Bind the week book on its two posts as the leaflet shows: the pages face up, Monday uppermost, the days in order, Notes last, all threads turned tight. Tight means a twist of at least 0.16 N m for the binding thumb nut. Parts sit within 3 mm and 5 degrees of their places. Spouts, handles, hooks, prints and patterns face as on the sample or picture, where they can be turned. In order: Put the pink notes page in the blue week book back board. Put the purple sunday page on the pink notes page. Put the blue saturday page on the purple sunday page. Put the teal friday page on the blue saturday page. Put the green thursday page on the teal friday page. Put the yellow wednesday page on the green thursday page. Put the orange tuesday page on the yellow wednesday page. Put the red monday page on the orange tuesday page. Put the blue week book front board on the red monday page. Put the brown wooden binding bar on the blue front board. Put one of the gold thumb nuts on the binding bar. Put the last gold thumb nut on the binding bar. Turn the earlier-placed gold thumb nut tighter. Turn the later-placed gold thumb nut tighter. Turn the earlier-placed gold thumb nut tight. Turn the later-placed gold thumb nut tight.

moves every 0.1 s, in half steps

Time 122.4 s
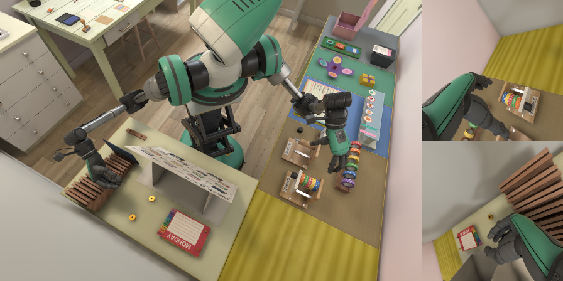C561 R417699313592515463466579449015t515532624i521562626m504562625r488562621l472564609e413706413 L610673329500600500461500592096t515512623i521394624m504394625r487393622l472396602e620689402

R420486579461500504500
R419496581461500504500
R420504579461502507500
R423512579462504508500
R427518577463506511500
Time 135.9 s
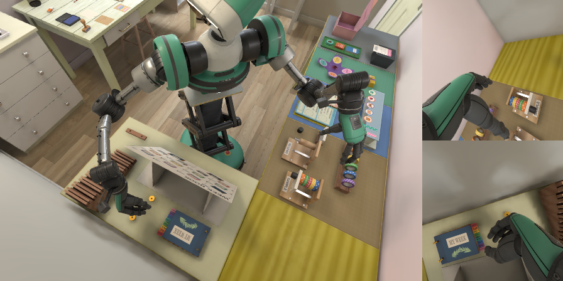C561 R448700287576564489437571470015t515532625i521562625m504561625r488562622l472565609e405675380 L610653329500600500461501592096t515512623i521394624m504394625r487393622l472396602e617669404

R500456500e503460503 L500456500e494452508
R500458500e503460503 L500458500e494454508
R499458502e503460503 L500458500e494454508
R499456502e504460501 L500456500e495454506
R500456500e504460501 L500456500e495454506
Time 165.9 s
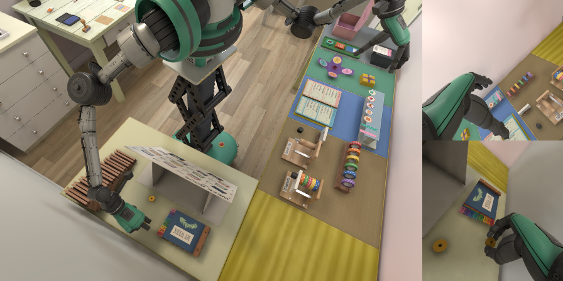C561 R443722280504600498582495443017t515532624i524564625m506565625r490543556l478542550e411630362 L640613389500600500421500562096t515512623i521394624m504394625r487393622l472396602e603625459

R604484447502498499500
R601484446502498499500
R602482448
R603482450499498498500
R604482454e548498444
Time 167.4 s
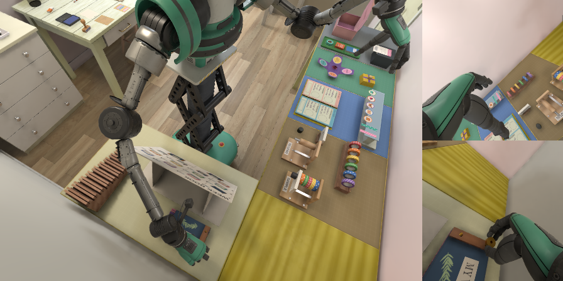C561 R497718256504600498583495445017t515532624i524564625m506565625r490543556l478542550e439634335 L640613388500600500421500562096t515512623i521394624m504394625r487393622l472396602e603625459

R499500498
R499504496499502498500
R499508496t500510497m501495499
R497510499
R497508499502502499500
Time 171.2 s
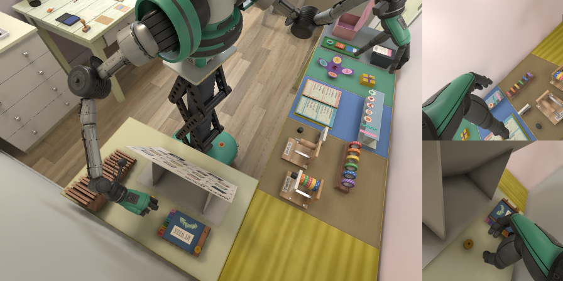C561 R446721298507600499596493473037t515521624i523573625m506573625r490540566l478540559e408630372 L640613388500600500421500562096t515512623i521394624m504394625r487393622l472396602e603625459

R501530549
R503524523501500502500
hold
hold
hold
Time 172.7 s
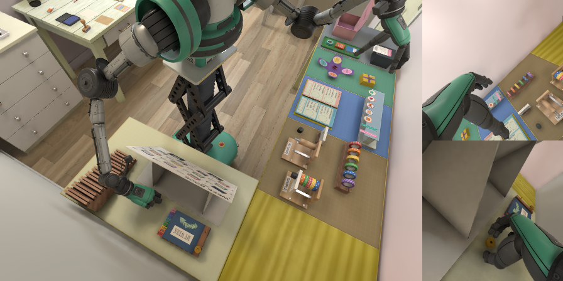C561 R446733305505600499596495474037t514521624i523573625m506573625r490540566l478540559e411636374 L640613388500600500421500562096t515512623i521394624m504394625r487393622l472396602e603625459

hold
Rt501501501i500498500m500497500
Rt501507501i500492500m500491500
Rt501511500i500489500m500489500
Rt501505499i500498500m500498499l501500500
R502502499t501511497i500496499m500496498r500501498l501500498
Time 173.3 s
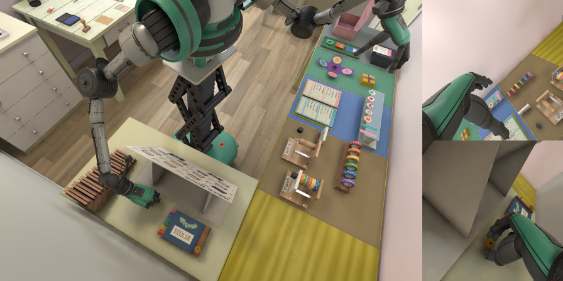C561 R446732305505600499596495474023t515526625i523564625m506564626r490540566l478540559e411636374 L640613389500600500421500562096t515512623i521394624m504394625r487393622l472396602e603625459

Rt501513497i499495499m500495498r500500497
Rr500500497l501500497
Rr500500497
Rr500500497l500500498
Rm499494498r500500497l500500498
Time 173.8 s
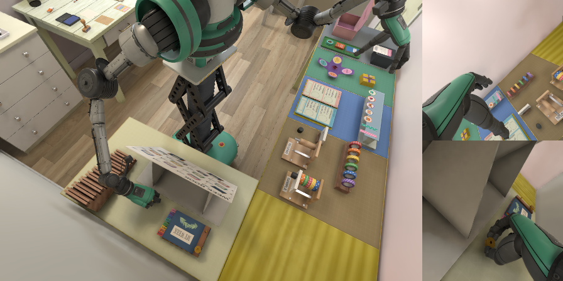C561 R446733305505600499596495474017t516531624i523563625m507564625r490540562l479540556e411636374 L640613388500600500421500562096t515512623i521394624m504394625r487393622l472396602e603625459

Rr500500497l500500498
hold
Rr500501497l500501498
R500498500
R500488500
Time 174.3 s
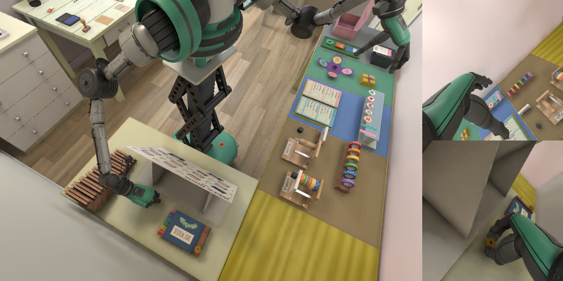C561 R446733305505600499596495474017t516531624i523563625m506564625r490541558l479541553e411636374 L640613388500600500421500562096t515512623i521394624m504394625r487393622l472396602e603625459

R501474497t499509497r499501499l500501498e487480499
R506462487499498498500e485476491
R513456469501496497500
R529456443503494497500r500501499
R548458422505492496500
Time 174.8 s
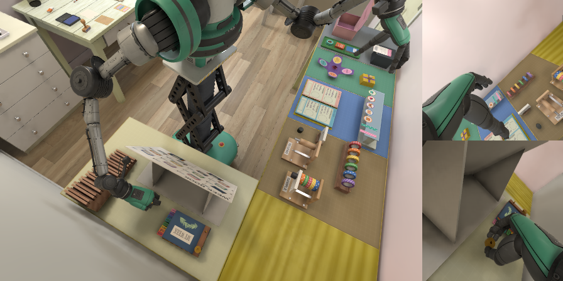C561 R449724299507600500597494476017t515531624i523563625m506564625r490542557l478541551e409632370 L640613389500600500421500562096t515512623i521394624m504394625r487393622l472396602e603625459

R567452426503492497500
R579442440502492499500e514478438
R590442455501492502500e513472441
R596448459501492502500e521478440
R601464457500492500500e537490436
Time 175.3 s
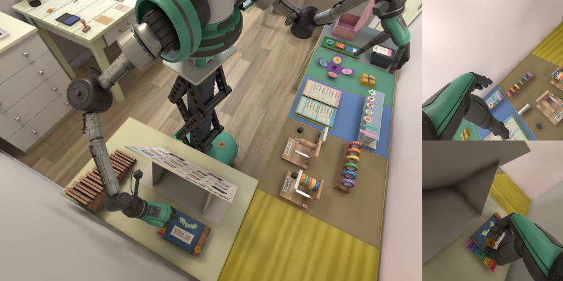C561 R469711283507600502598494483017t515531624i523563625m506564625r490542556l478542551e415628353 L640613388500600500421500562096t515512623i521394624m504394625r487393622l472396602e603625459

R604480454500492500500
R606496453498492501500
R604512458497494499500
R599526467496494500500
R590536477
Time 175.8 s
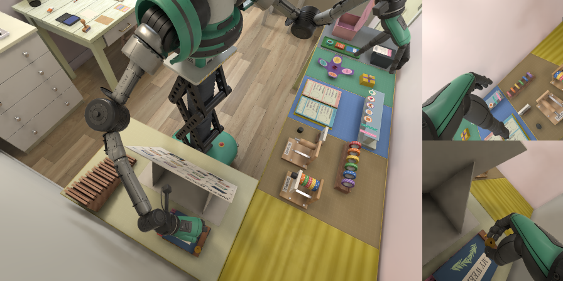C561 R493710273506600502599494489017t515531624i523563625m506564625r490542556l478542551e431632338 L640613388500600500421500562096t515512623i521394624m504394625r487393622l472396602e603625459

R564540487496496501500
R535538495
R510524498
hold
R498500501
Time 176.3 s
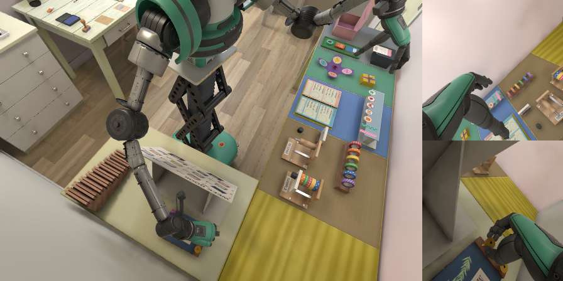C561 R505718270505600501600495492017t515531624i523563625m506564625r490542556l478542551e442638336 L640613388500600500421500562096t515512623i521394624m504394625r487393622l472396602e603625459

hold
hold
R503504501
R503508501497500499500
R501510502
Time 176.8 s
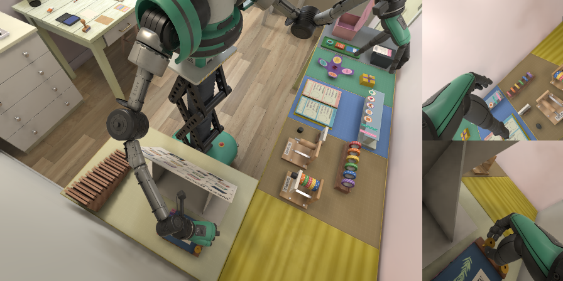C561 R505719270505600500600495492017t515531624i523563625m506564625r490542556l478542551e442639337 L640613388500600500421500562096t515512623i521394624m504394625r487393622l472396602e603625459

R501510502
R501510502
R501510502
R500510500
R500510500
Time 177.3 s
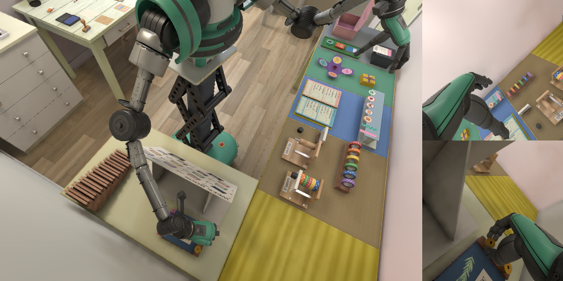C561 R505721271506600499600494492017t515531624i523563625m506564625r490542556l478542551e444640337 L640613388500600500421500562096t515512623i521394624m504394625r487393622l472396602e603625459

R500510500
R501510502
hold
R500498500
hold
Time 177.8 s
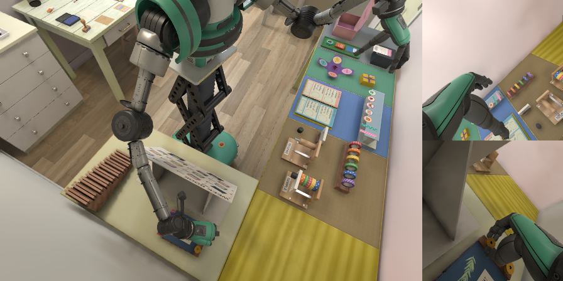C561 R505723271506600499600494492017t515531624i523562625m506563625r490542556l478542551e445641337 L640613389500600500421500562096t515512623i521394624m504394625r487393622l472396602e603625459

R500500500
hold
hold
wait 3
Li501500500m501500500r500516501l500505502
Li502500500r500543492l502529507
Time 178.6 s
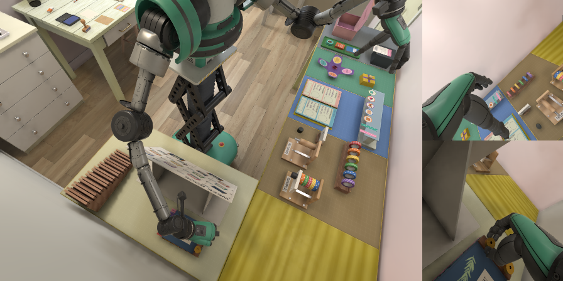C561 R505723271506600499600494492017t515531624i523562625m506563625r490542556l478542551e445641337 L640613388500600500421500562096t515512623i521394624m504394625r487394622l472396602e603625459

Lm502500500r502562465l506558491
Li502500500r503549448l507559463
Ll505534455
Lr501504479l501508466
Ll500500489
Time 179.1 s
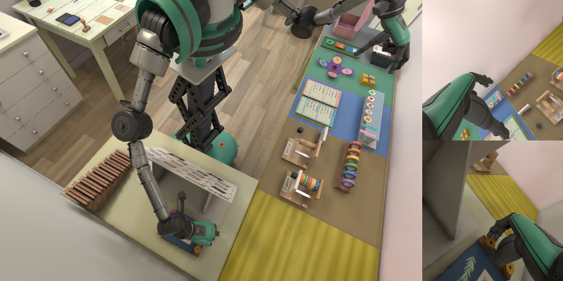C561 R505723271506600499600494492017t515531624i523562625m506563625r490542556l478542551e445641337 L640613388500600500421500562096t515512623i524395624m506394625r490461572l479462568e603625459

Rt500508498i500497499m500496498r500501500 Lt500499500i500504501m500502500r500499495l500499495
Rt500503499i500499499m500498499 L503502501500504500500t500493501i500510501m500507500
R500498500t500499500i500501500m500501500r500499500 L507506501500510500500t500489501i500514501m500512500
R500494500t500499500m500501500r500499500 L513512506499520498500t500485501i500512500m500512500
R500486500t500498500i500502500m500502500 L518516508499528498500t500487500i500511500m500512500
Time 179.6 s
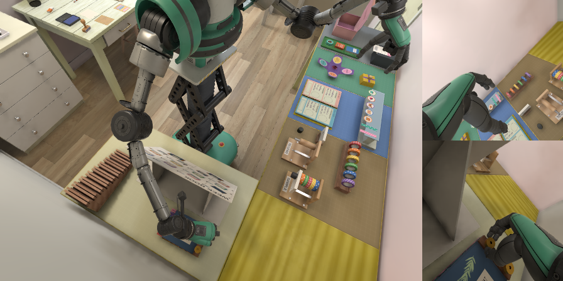C561 R505723271506600500600494492020t515529624i523564625m506565625r490542556l478542551e444641337 L641614389500600500426500567080t515501624i524409626m506405625r490460566l478461560e603626460

R499466498t500498500i500502500m500502500 L521520509497534499500t500488500i500511500m500512500
R500442496499496498500t500496500i500505500m500504500 L522522511497536499500t500487500i500511500m500512500
R504418483499490496500t500493500i500508500m500507500r500498503l500499501 L522524511499536498500t500486500i500511500m500512500
R508402471500484496500r500499506l500498505 L522522511499538496500t500489500i500511500m500512500
R517390472501480493500r500499505l500499504 L522524511497538497500t500491500i500506500m500507500
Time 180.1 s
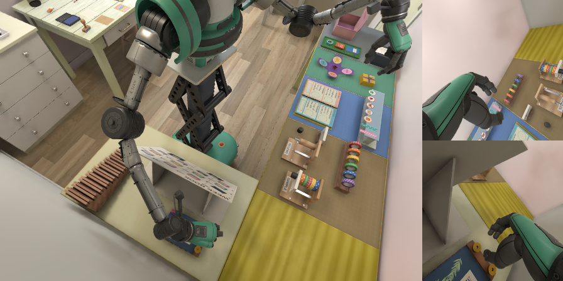C561 R506707268508600499600492498034t515523624i523571625m506572625r490540559l478540552e440635334 L647620391502600499451502587042t515481624i524426626m506423625r490460566l478461560e603628466

R527388482501480491500r500500503l501499506 L522526511497538497500t500498500i500504500m500505500
R539392501500482494500r500500502 L520526511497538499500t500498500m500503500
R548396517498486494500t500499500r500500502l501499504e489464483 L519526514499538496500t500497499i500504499m500503499
R555404534499488496500m501501500r500500502l500500502 L517528515499538496500t499500500i500501500m500501500
R557408544499490496500r500500502 L517528515497538497500t500497500i500502500m500502500
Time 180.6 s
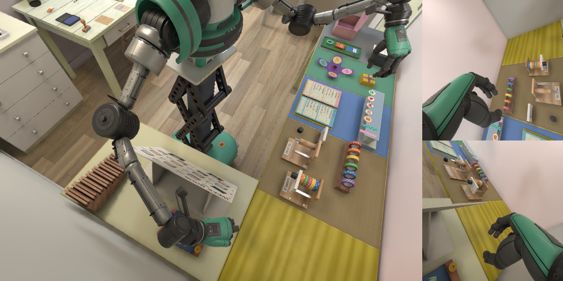C561 R515682268513599499598487512037t515521624i523573625m506573625r490540563l479539559e438626330 L651626394503600496479504598032t515477624i524431625m506429625r490460566l478461560e603628469

R560414551500490496500r500500502 L517528515497538497500t501491498i499504499m500504499r500500498l501500498
R561416555500490496500 L517528515496538495500t501500500i500499500m501500500r500500501l501500500
R560420562502488495500i501501500r500500501 L516528517496538495500t500502500m500499500r500500501
R557424567502486495500 L516530517496538495500m500498501l500500501
R553432578506482493500 L514530518496538495500
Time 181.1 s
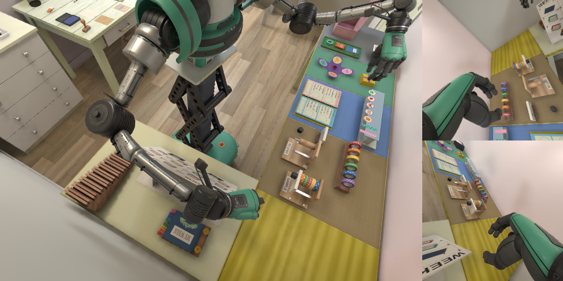C561 R532658284516599501596484523038t514521624i524573625m507574625r490540566l479539559e437621328 L656635398505600491517508598031t515476624i524430625m506430625r490460566l479461560e603627470

R550442586508476493500 L514530518494538496500
R547462595508474493500e511504496 L512530519494538496500
R545482600504478494500 L512532519496536495500
R539510596505482496500 L509532518496536495500
R533536588505484496500 L509526518496534495500
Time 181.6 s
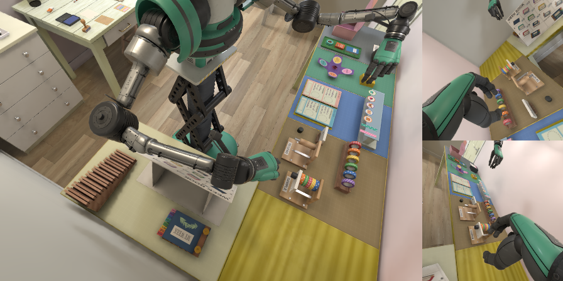C561 R544650308520598508589478540038t514521624i524574625m507574625r490540566l479539559e440623327 L659643403504599485548511587031t515476624i524430625m506430625r490460566l479461560e605624469

R524544566503488497500 L506520515496526495500
R515538542501492497500 L504514509497518497500
R506524519 L501510504499510498500
hold
L498498501
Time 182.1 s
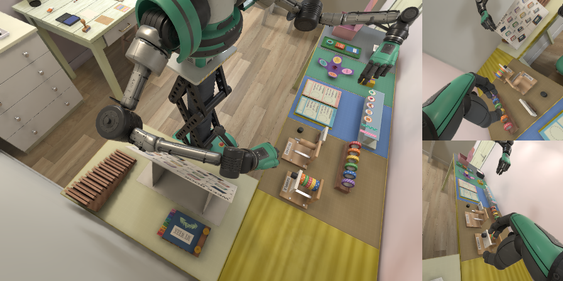C561 R547658318521597511586476545038t514521624i524574625m507574625r490540566l479539559e441628329 L660647405504598483561511578031t515476624i524430625m506430625r490460566l479461560e606622467

hold
hold
hold
B500500497
L500500500 B501501492
B502501484
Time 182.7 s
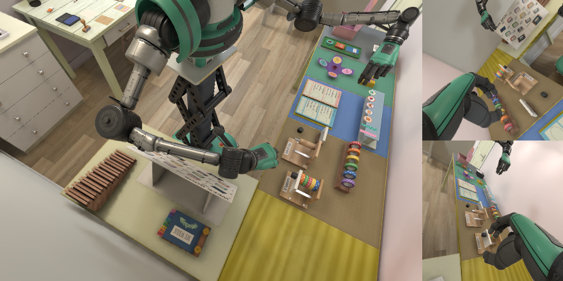C561 R547658318521597511586476545038t514521624i524574625m507574625r490540566l479539559e440628330 L660646404504598483561511578031t515476624i524430625m506430625r490460566l479461560e606622466

B502501476
B502502468
B503503461
B504503455
B505503448
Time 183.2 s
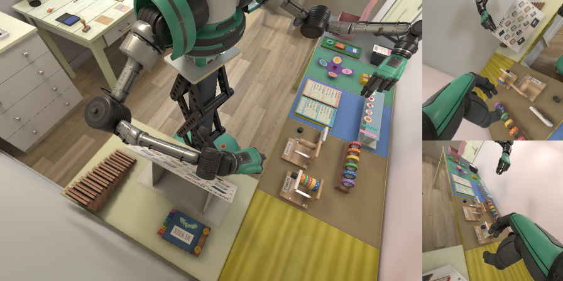C561 R536658313522597509590476535038t514521624i524574625m507574625r490540566l479539559e430628338 L657646387502598482569511571031t515476624i524430625m506430625r490460566l479461560e611622454

B505503442
B506504436
B506504432
B507504427
B507504423
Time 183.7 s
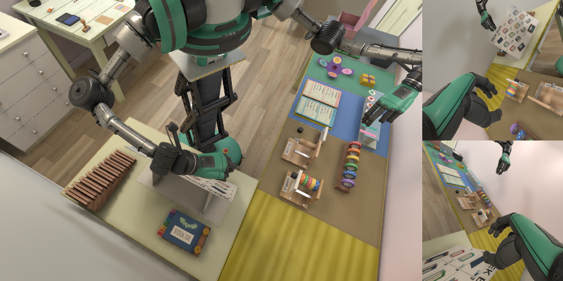C561 R509658308524597503596476512038t514521624i524574625m507574625r490540566l479539559e414628356 L645646350498598482585511552031t515476624i524430625m506430625r490460566l479461560e616622427

B507505419
B507505416
B508505413
B508505412
B508505411
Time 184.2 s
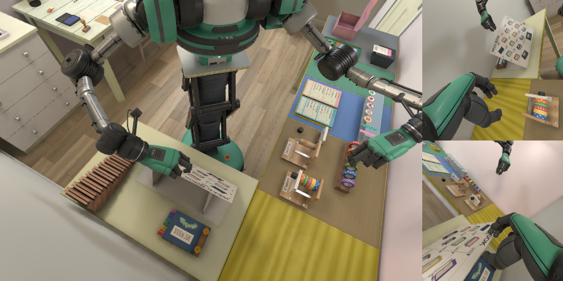C561 R476658311523597496596476483038t514521624i524574625m507574625r490540566l479539559e399628385 L618646310493598484596511524031t515476624i524430625m506430625r490460566l479461560e614622393

B508505411
B508505412
B508505413
B508505414
B507505416
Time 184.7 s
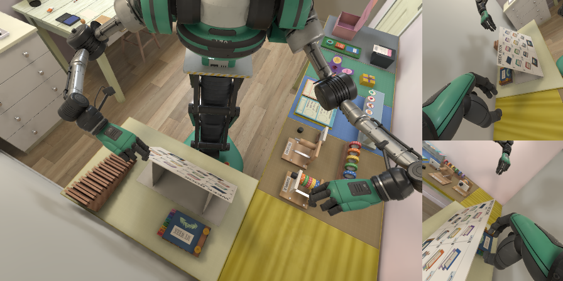C561 R444658324521597489585476454038t514521624i524574625m507574625r490540566l479539559e394628418 L579646279488598487599511493031t515476624i524430625m506430625r490460566l479461560e601622359

B507505420
B507504424
B507504428
B506504432
B505504438
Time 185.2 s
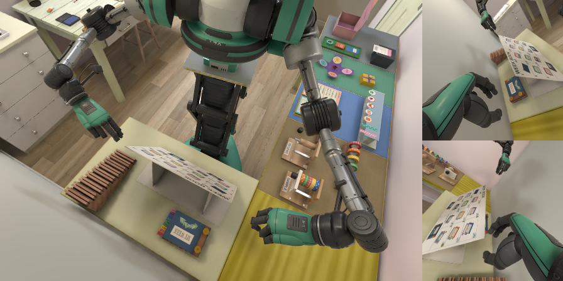C561 R421658342517597484570476433038t514521624i524574625m507574625r490540566l479539559e399628447 L539646263485598491594511467031t515476624i524430625m506430625r490460566l479461560e582622334

B505503444
B504503450
B504503456
B503502463
B503502471
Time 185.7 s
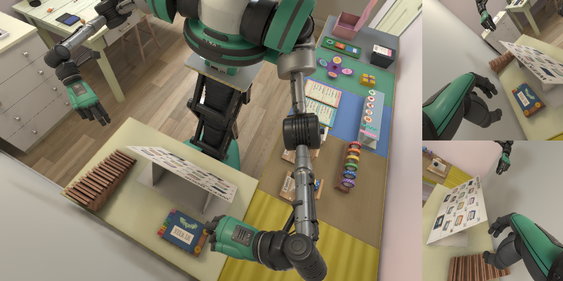C561 R410658357514597481557476422038t514521624i524574625m507574625r490540566l479539559e405628464 L512646259484598493587511451031t515476624i524430625m506430625r490460566l479461560e566622322

B502501478
B501501485
hold
hold
hold
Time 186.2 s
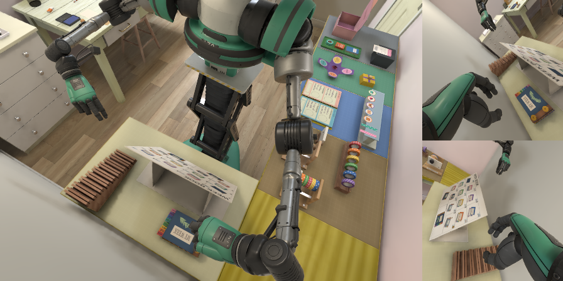C561 R407658362513597480554476419038t514521624i524574625m507574625r490540566l479539559e408628469 L504646259483598494584511447031t515476624i524430625m506430625r490460566l479461560e561622319

hold
hold
hold
E510501
E531503
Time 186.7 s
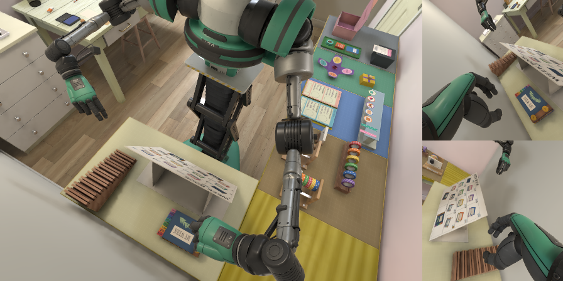C561 R407658362513597480554476419038t514521624i524574625m507574625r490540566l479539559e408628469 L505646259483598494584511447031t515476624i524430625m506430625r490460566l479461560e562622319

E560506
E592509
E621511
E645513
E661515
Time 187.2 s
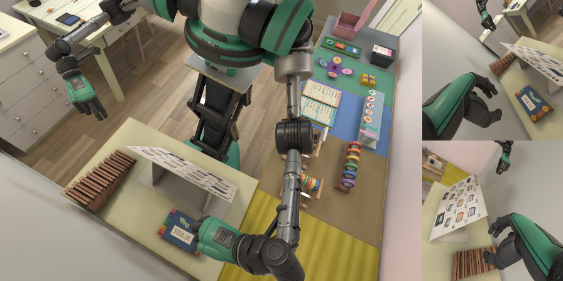C561 R407658362513597480554476419038t514521624i524574625m507574625r490540566l479539559e408628469 L505646259483598494584511447031t515476624i524430625m506430625r490460566l479461560e562622319

E670516
E670517
E662516
E646514
E623512
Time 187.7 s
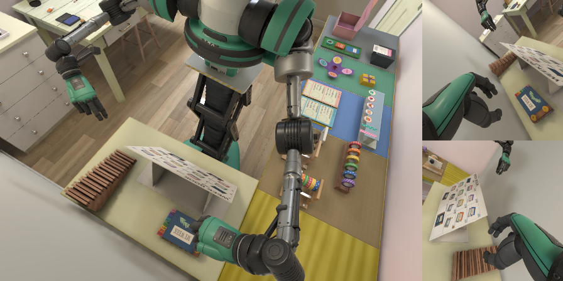C561 R407658362513597480554476419038t514521624i524574625m507574625r490540566l479539559e408628469 L505646259483598494584511447031t515476624i524430625m506430625r490460566l479461560e562622319

E594509
E560506
hold
hold
hold
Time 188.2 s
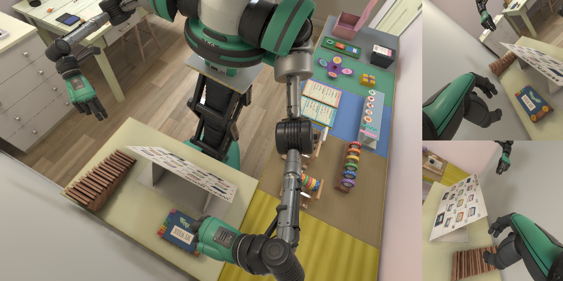C561 R407658362513597480554476419038t514521624i524574625m507574625r490540566l479539559e408628469 L505646259483598494584511447031t515476624i524430625m506430625r490460566l479461560e562622319

hold
hold
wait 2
Le510494498
Le525484493
Le533476492
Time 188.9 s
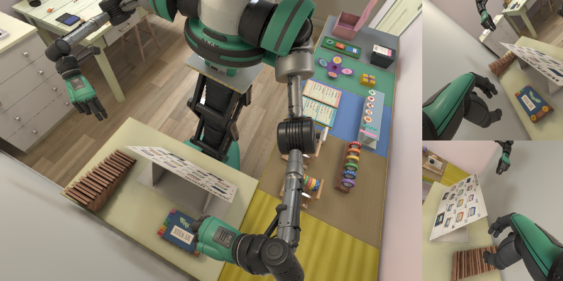C561 R407658362513597480554476419038t514521624i524574625m507574625r490540566l479539559e408628469 L505646259483598494584511447031t515476624i524430625m506430625r490460566l479461560e564621318

L500500502e533474492
Le531470490
Le529470493
L500500500e525468493
Le521466492
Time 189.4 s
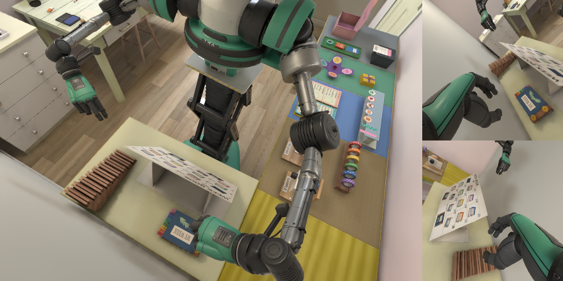C561 R407658362513597480554476419038t514521624i524574625m507574625r490540566l479539559e408628469 L505646259484598494584511447032t515476624i524430625m506430625r490460566l479461560e571613317

L500500500e519466494
L500502502e515470493
Le515466495
Le511464494
L500500500502500500500e508462499
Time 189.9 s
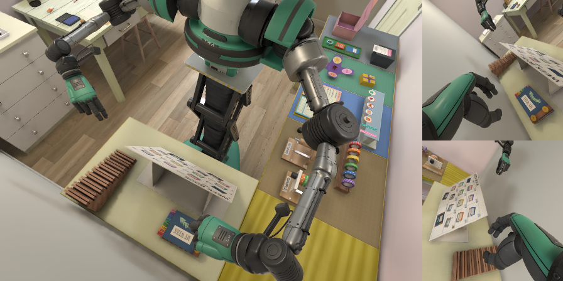C561 R407658362513597480554476419038t514521624i524574625m507574625r490540566l479539559e408628469 L505646259483598493584511447032t515476624i524430625m506430625r490460566l479461560e576605315

Le501466496
Le502468498
L500500502e504470499
Le502464498
Le500464498
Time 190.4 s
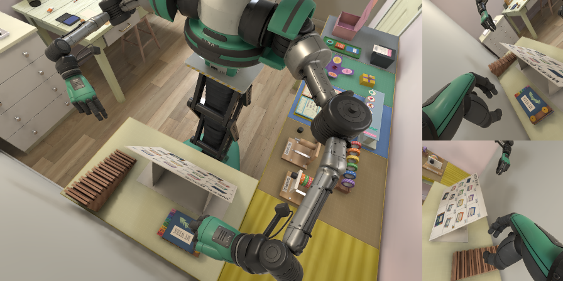C561 R407658362513597480554476419038t514521624i524574625m507574625r490540566l479539559e408627469 L505646259483598494584511448032t515476624i524430625m506430625r490460566l479461560e576596315

Re500502500 Le496468499
hold
hold
hold
hold
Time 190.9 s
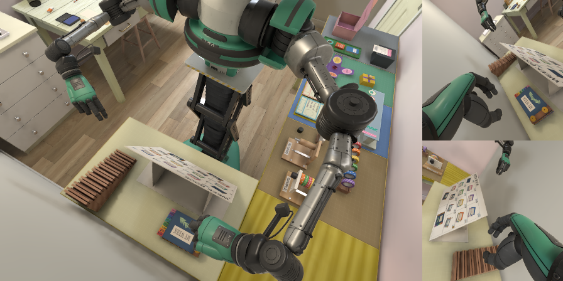C561 R407658362513597480554476419038t514521624i524574625m507574625r490540566l479539559e408628469 L505646259483598494584511448032t515476624i524430625m506430625r490460566l479461560e576592315

hold
R500502500 L500502500
R500508500e502514500 L500508500e502520500
R500518500e504528497 L500518500e504542499
R500530500e504540497 L502530500e506558501
R500536500e504548497 L502536500e504566499
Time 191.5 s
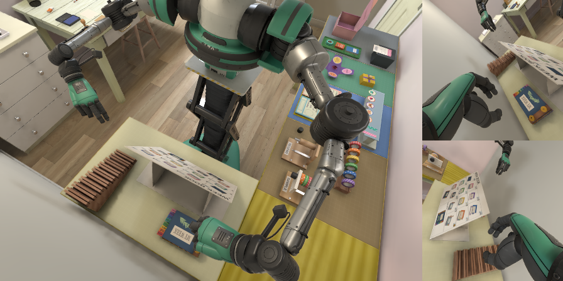C561 R407663362513597480554476419038t514521624i524574625m507574625r490540566l479539559e408632468 L505651259483598494584511448032t515476624i524430625m506430625r490460566l479461560e576599315

R500546500e504554497 L500546500e504572499
R500554500e504558497 L500554500e502576500
R500554500e504556497 L500554500e500572500
R500546500e502550500 L500548500e502564498
R500540500e500546498 L500542500e502558498
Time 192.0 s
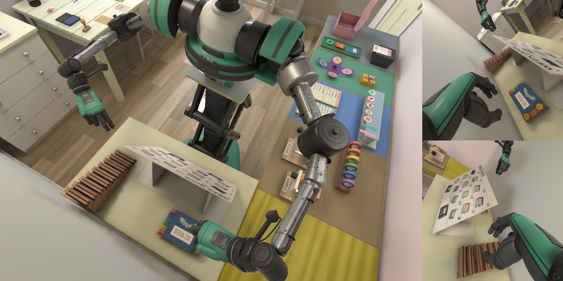C561 R407676362513597480554476419038t514521624i524574625m507574625r490540566l479539559e409646468 L505665259484598494584511448032t515476624i524430625m506430625r490460566l479461560e577617314

R500542502e500546498 L500542500e502558498
R500540500e500546498 L500540500e502556498
R500540500e498544498 L500538500e502552498
R500542500e498544498 L500542500e502554498
R500542500502500500500e498544498 L500542500e501556496
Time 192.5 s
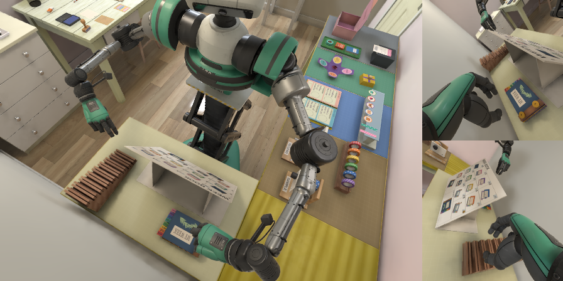C561 R407688362513597480554476419038t514521624i524574625m507574625r490540566l479539559e409658468 L505676259484598494584511448032t515476624i524430625m506430625r490460566l479461560e577631314

R500540500e498544498 L500540500e501554496
R500540500e500546500 L500542500e501554496
R500542500e500544500 L500542500e503554495
R502540500e498544500 L500540500e503554495
R500542500e498546500 L500542500e503556495
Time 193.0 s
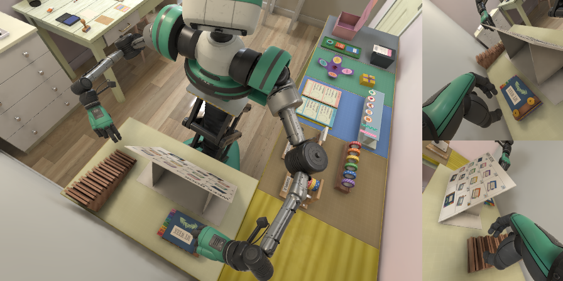C561 R407698362513597481554477419038t514521624i524574625m507574625r490540566l479539559e409670467 L505687259484598494584511448032t515476624i524430625m506430625r490460566l479461560e578645313

R500544502e498548500 L500544500e503558495
R500544500e498548500 L500544502e503558495
R500542500e498548500 L500544502e501560496
R500540500e498546500 L502540500e501558496
R500542500e500546500 L502540500e501556494
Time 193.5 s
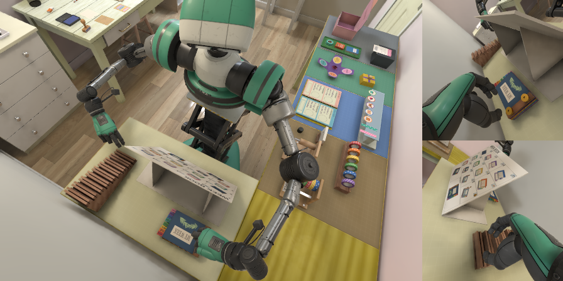C561 R407710362513597481554477419038t514521624i524574625m507574625r490540566l479539559e408682467 L505698259483598494584511448032t515476624i524430625m506430625r490460566l479461560e579661312

R500540500e500546500 L500538500e501554494
R500540500e500546500 L500540500e501556496
R500538500e500548498 L500538502e501558496
R500532500e500548498 L500532500e501558494
R502524502e498546498 L500524500e499556494
